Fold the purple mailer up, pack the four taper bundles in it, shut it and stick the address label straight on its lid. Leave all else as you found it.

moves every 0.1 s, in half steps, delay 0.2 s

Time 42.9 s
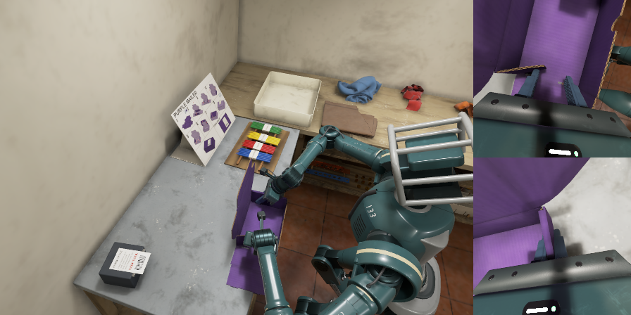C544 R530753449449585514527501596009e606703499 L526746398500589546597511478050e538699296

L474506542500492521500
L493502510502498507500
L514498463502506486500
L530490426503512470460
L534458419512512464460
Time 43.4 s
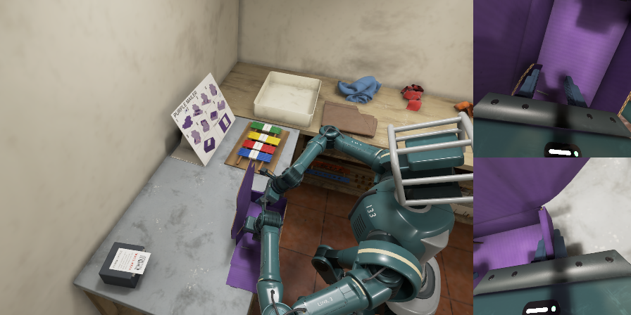C544 R530753449450585514528501596009e606703499 L522747408484590539595525482050e530699312

L537428430519512466460
L549430432527510473460
L564454424532506479500
L572488420532502485500
L570516426530498493500
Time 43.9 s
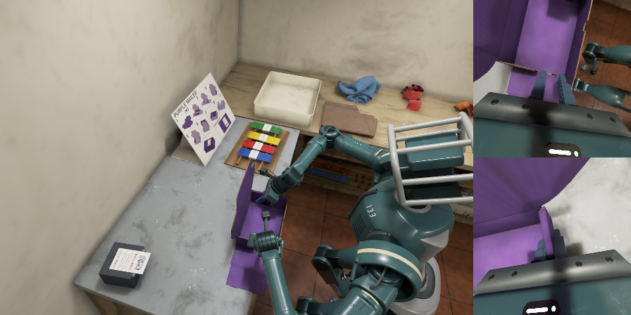C544 R530753449450585514528501596009e606703499 L533734388511584554597504475019e543696289

L547550450522498497500
L521570475513498500500
L504554493
L501522496
hold
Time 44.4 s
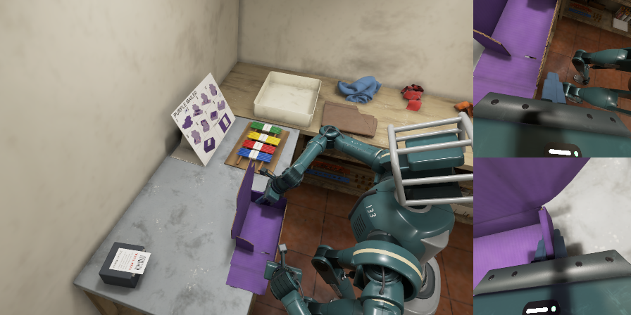C544 R530753449449585514528501596009e606703499 L544743375512572569597505477000e569691270

hold
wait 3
L499502502
L497502503
hold
hold
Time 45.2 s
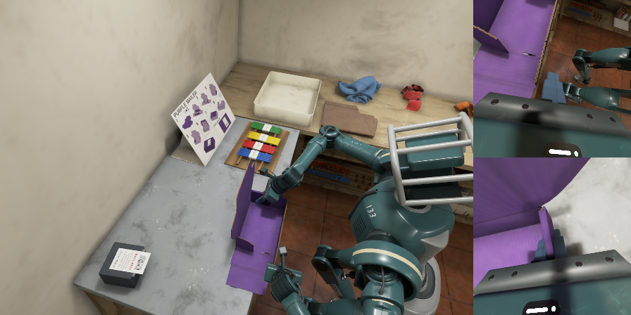C544 R530753449449585514528501596009e606703499 L544744374512572569597505477000e569691270

hold
L468504509497498501500
L436506517495498503500
L426504533495500503500
L437498547497500503500
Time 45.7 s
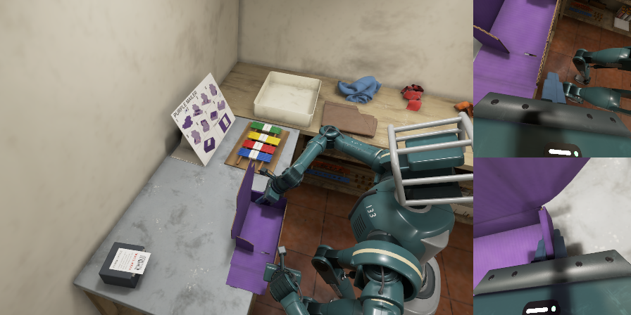C544 R530753449449585514528501596009e606703499 L542744375511572568597506478000e567692271

L457498564497500501500e431520551
L474498576499502497500e431516560
L501498576496508492500
L526502569496512486500
L549502562496514486500
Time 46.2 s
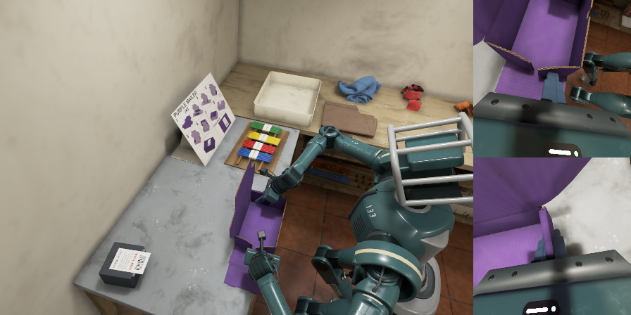C544 R530753449450585515529500596009e605703499 L528744389512574566597505476000e550698283

L558504548496512486500
L541504528
L511502506501500498500
L466500474503490509500
L430498448505484516500
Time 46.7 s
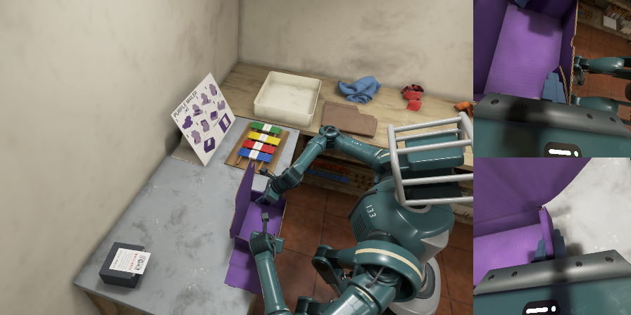C544 R530753449449585515528500596009e605703499 L539745403527574561594494467000e539701295

L415498425512492523500
L421498412518506529524
L444500406519518538500
L471500407518526548500
L503502411516530555500
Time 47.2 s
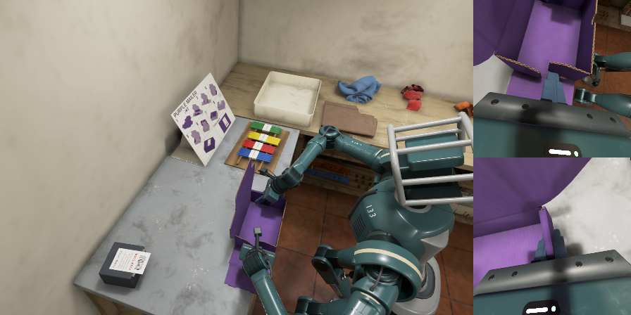C544 R530753449449585515528500596009e605703499 L523744388511572569595512472003e550699283

L529502410515530559500
L544504403513528557500e625460445
L545510399511524550500e627474459
L528534406509516532500
L508562423504508514500
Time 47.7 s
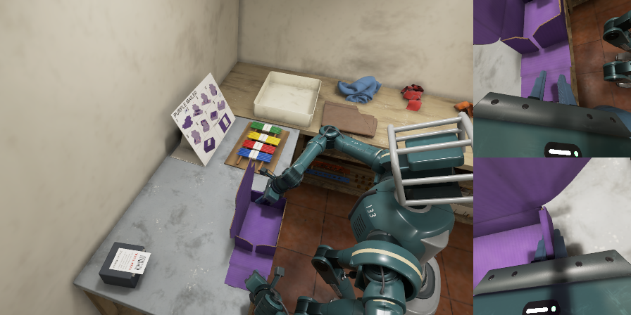C544 R530753449449585515528500596009e605703499 L525745363494564577569558457024e576689267

L498584461
L502586494
L502556507
L499522502
hold
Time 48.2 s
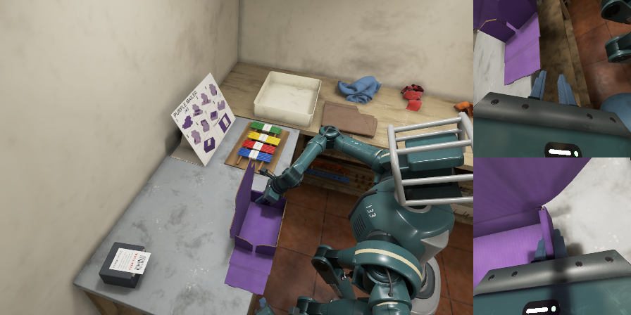C544 R530753449449585515528500596009e606703499 L528761347490561579557569454024e585690264

hold
L498502518500502500500
L498498533
L497468528498502499500
L496434511497502501507
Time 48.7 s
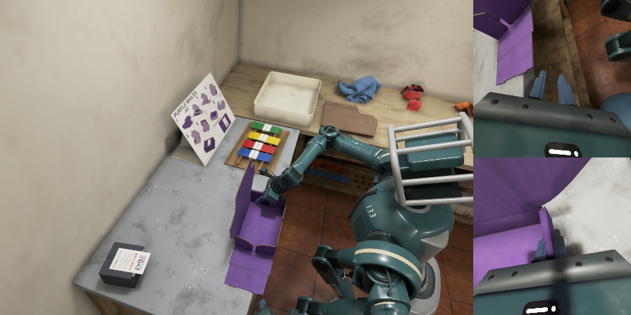C544 R530753449449585515528500596009e605703499 L528763349490561579556568454024e583690265

L498418512496508511500
L497420522495516522508
L495428534493522529500
L492432544492526533507
L490442551493528534500
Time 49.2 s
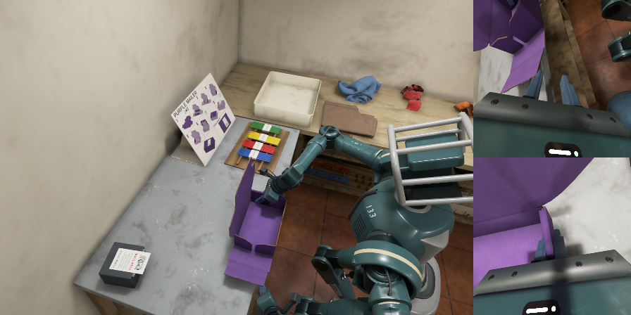C544 R530753450450585515529500596009e605703499 L528748354491562578548571449037e585688264

L489450555493528534505
L487460559492528531500
L488468563493530529505
L486476569491530527500
L488482572491526527500
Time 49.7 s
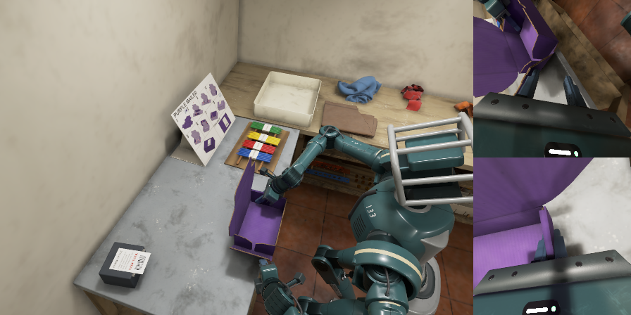C544 R530753450449585515529501596009e606703499 L526733367491565575511576436049e577689266

L491492567494518519500
L495502555496510511500
L497508547498506508500
L497510547496504507500
L496512545494504506500
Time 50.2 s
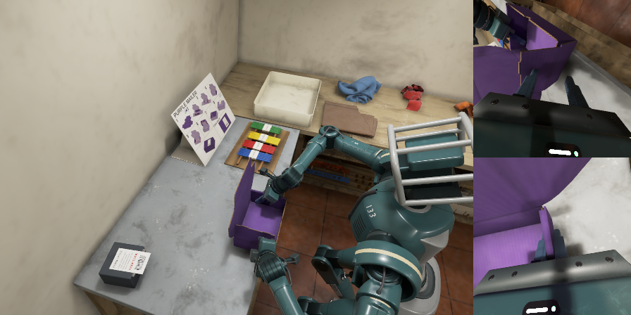C544 R530753449450585515529500596009e605703499 L525729384493568573484571432054e558694276

L494516544492502506500e452504544
L493522542488500505500
L490526539481498507504
L486534525474496510500
L481538513465494516500
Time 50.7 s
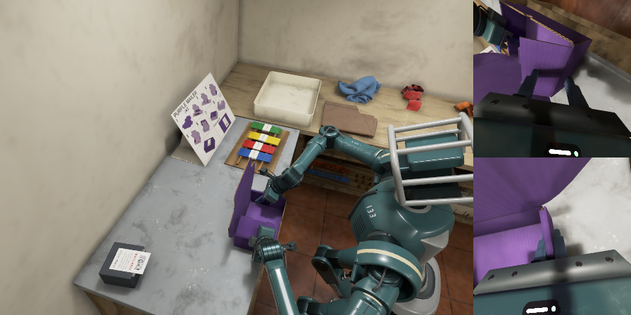C544 R530753449450585515529500596009e605703499 L524732396492572568477566428053e547696286

L480540508462494521495
L482534505462494526487
L483528501467492530500
L482528503469494532484
L479530502467496530500
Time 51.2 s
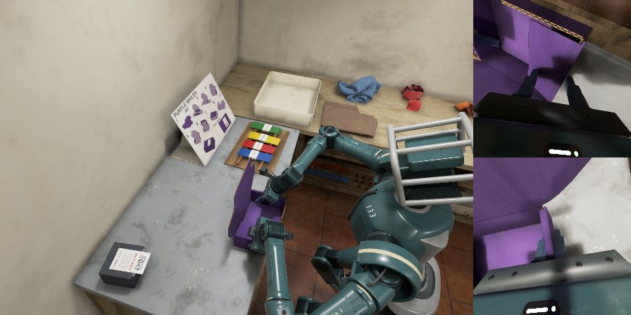C544 R530753450450585515529500596009e605703499 L521740400477587544473538411050e535697301

L476530503469498524500
L473538504475498519497
L475540500482500515490
L480532491489500507467
L487520488495500503500
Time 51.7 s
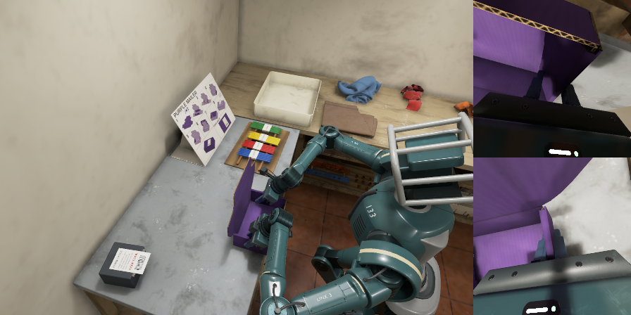C544 R530753450450585516530500596009e605703499 L516747400455587518471506404033e529697316

L490518486
L490520486
hold
hold
hold
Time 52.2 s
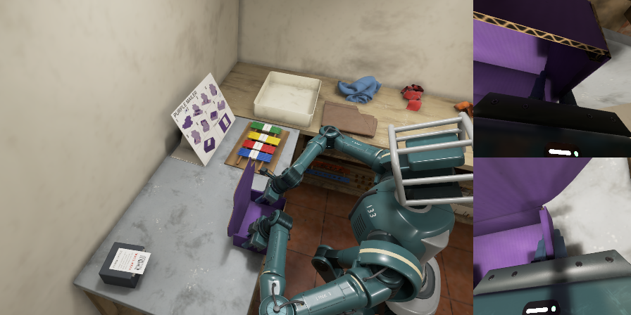C544 R529753450450585516530500595009e605703499 L514748400452586518470503405023e529698315

hold
hold
L491510489
L491500489
L491498489
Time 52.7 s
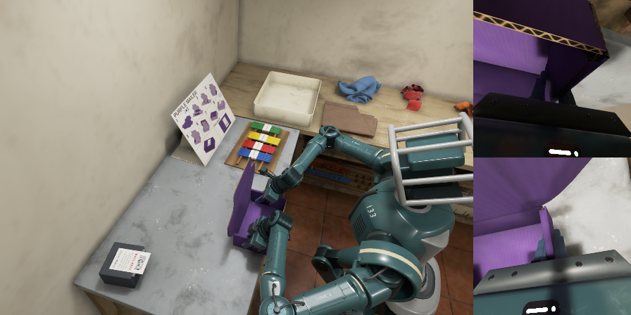C544 R529753450450585516530500595009e605703499 L514748400452586518470503405022e529698315

hold
hold
hold
hold
R501516496504496501507 L491510503496500499497
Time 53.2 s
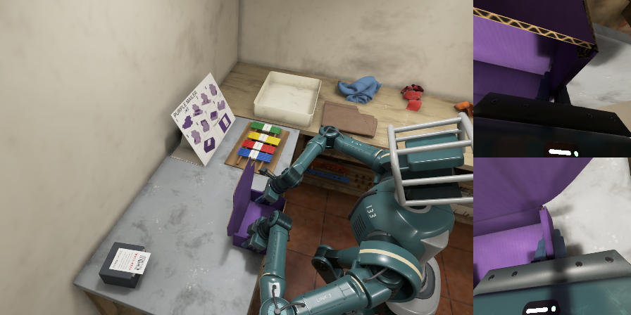C544 R529753450449585516530500595009e605703499 L513748398452586517470502405009e529697314

R498518499506498500500 L484518505496502499500
R496520499508498501500 L481524507496502499500
R496522501506498502507 L482530505494500500507
R494522500506498500500 L482534503492498506500
R493524502508500501500 L485530501491498508507
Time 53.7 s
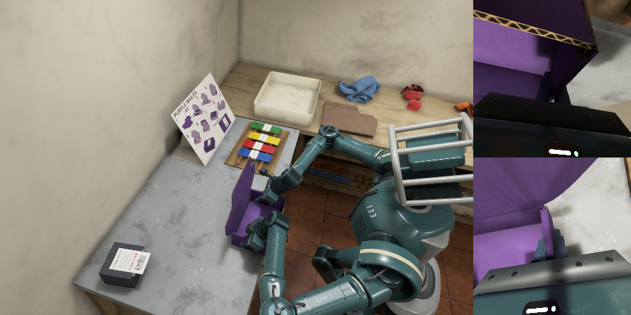C544 R529753450450584519531497595010e604702498 L512748399452586518467501406010e529698314

R492526504510500501507 L489526501489498509500
R490528505513502500500 L489524501489498509507
R490530505513504500500 L489526501488496511500
R487530506512506502507 L489528501488496511507
R487530506512506502500 L489528501491494510507
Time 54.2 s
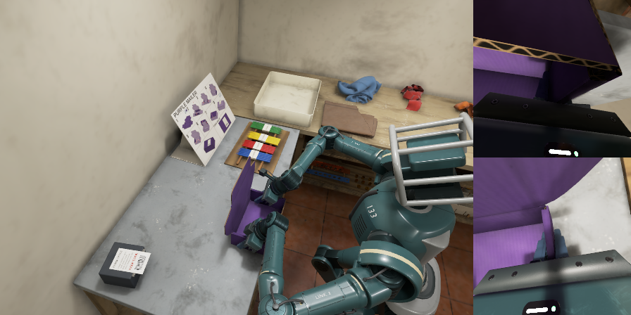C544 R529753451449584521529494595011e603702497 L510751399448584514466495406013e528699317

R487530506512506502500 L491528501494494506507
R487530506512506502507
L491528501496496507507
hold
R487530506510506503507
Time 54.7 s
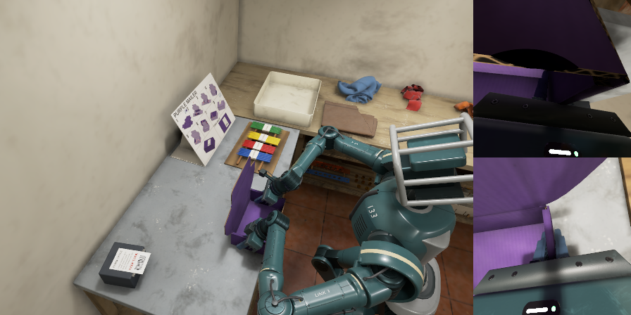C544 R529753451450583523529492595012e603702497 L509751399445583512466491406016e528699319

hold
R490528505506506502490 L493526502497496503490
R496518501494508498500 L501516503505494491500
R501506496480508496500 L510506503512494481500
R504504495485504495495 L510502503509498486493
R505500497495500496495 L504498501501498496495
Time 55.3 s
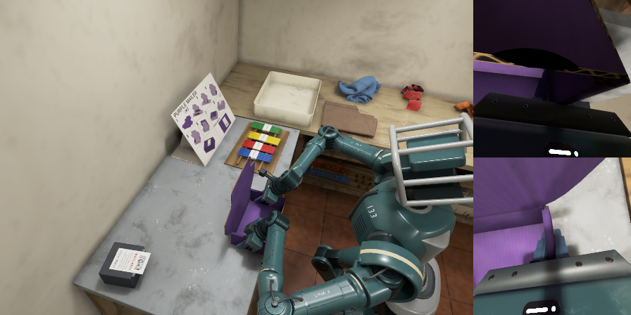C544 R529753451450584521531494595011e603702497 L509752399447584513467494406014e528699318

R504492506501500498495 L498490512498500499495
R505482518501504498495 L493480529497504501495
R507482536501508498500 L489482549497508501495e487482548
R509490549498510499500 L486492565498510499500e486490558
R510496556498510499500 L485498573497510501500e486498563
